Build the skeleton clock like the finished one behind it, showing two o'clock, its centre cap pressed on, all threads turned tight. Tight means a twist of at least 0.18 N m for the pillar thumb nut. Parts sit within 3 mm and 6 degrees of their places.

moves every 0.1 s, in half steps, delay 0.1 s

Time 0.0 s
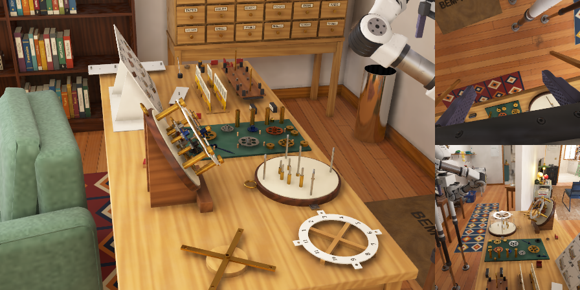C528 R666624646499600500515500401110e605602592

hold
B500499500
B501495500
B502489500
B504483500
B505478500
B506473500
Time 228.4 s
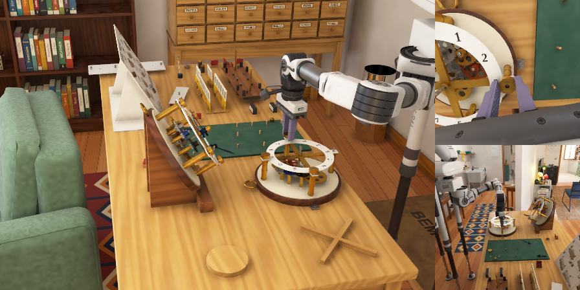C528 R561689612499600499473501596025e596623529

R499500501500614500500
R499500501501614499500
R497500503501614499500e496530496
R499500504501614499500
R499500504501614499500
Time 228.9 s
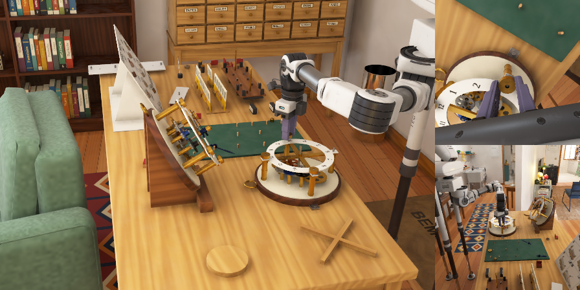C528 R561689611500600499567501574025e595629529

R499500504501614499500
R499500504501614499500
R502500504501614499500
R502500504501614499500
R502500504501614499500
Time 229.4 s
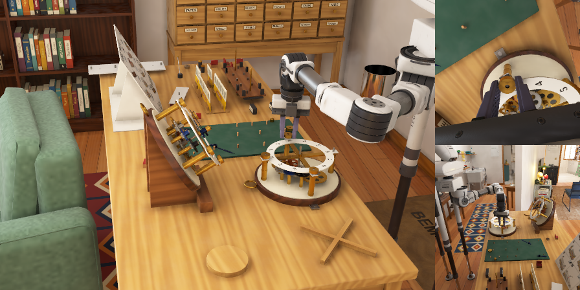C528 R561689611499600499598500482025e594634529

R502500504501614499500e496526502
R502500504500614497500
R502500504500614497500
R503500503500614497500
R503500503499614499500
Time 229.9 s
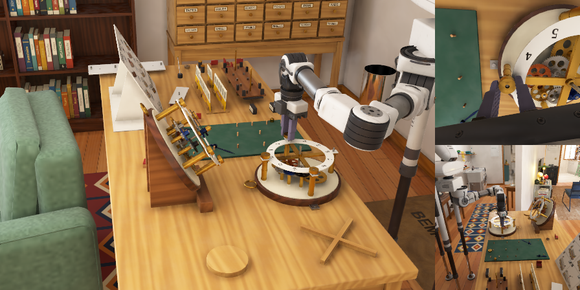C528 R561689611499600499538499407025e593639529

R503500503499614499500
R503500503501614499500
R503500503500616497500
R503500503499608499510
R503500503500570500508
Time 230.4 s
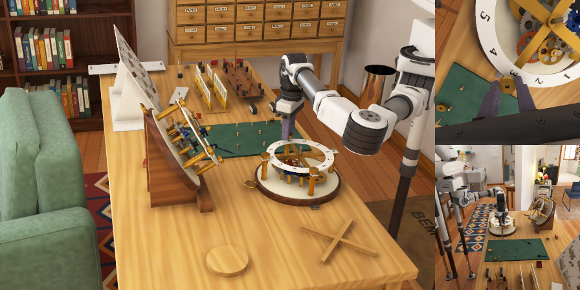C528 R561689612499600499441499419025e593642529

hold
hold
R500500500500492500500
R500500500500456500500e499500501
R501500499500414500500
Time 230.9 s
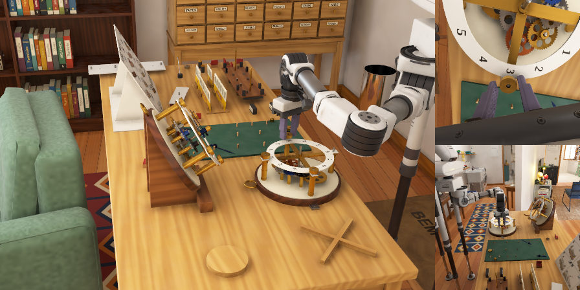C528 R561689612499600499421499439033e593643529

R500500500500390500500
R499500499500386500500
R500500500500386500500e500492500
R500500500500386500500
R500500500501386501500
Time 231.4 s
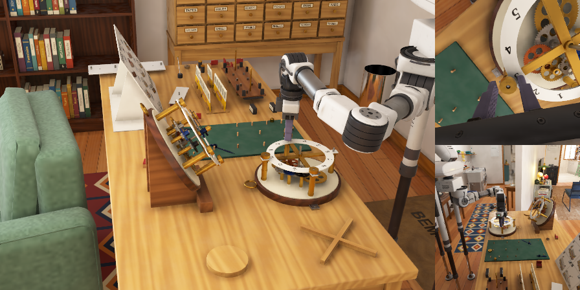C528 R561689612500600499497499400033e593640529

R500500500501384501500
R500500500500384500500
R500500500500386500500
R500500500500386500500e501486501
R500500500500386500500
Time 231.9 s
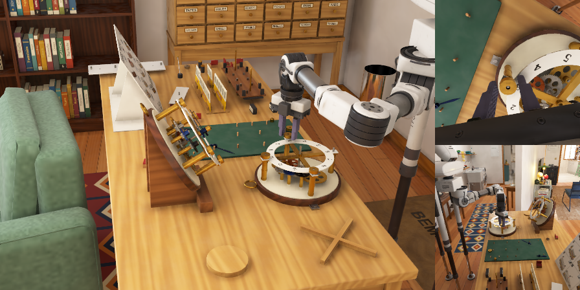C528 R561689612500600499584500445033e593636529

R500500500500386500500
R500500500500386503500e503484500
R501500499500386503500
R500500500500386500500
R500500500500384500500
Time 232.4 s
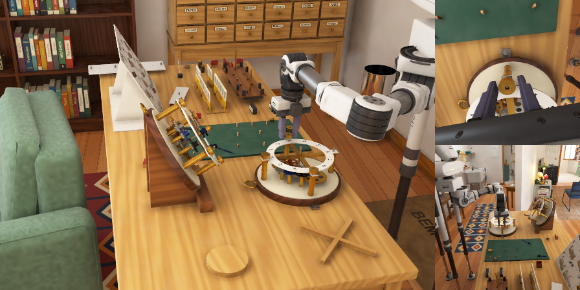C528 R561689612499600499591501542033e594632529

R500500500500384500500
R500500500501386501500
R500500500501386501500e504482501
R500498500499386501500
R500498500500386500500
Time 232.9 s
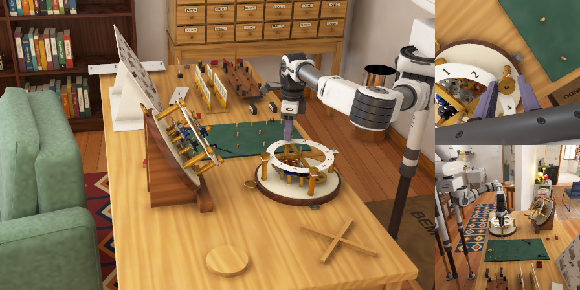C528 R561689612500600499511501599033e595626529

R500500500500386500500
R499500499500386500500e504478504
R500500500500386500500
R500500500500392503500
R500500500499430501500
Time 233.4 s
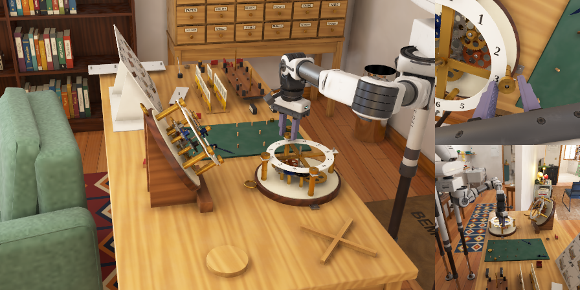C528 R561689612500600499416501554033e596618531

R500500500500472500500
hold
R500500500500500500467
hold
hold
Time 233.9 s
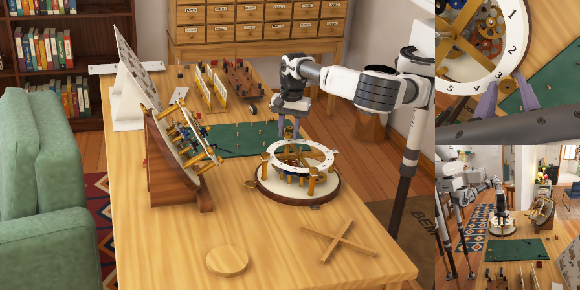C528 R561689612500600499406500535033e596617531

hold
hold
hold
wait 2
R500500500500546500500
R500500500500592500500
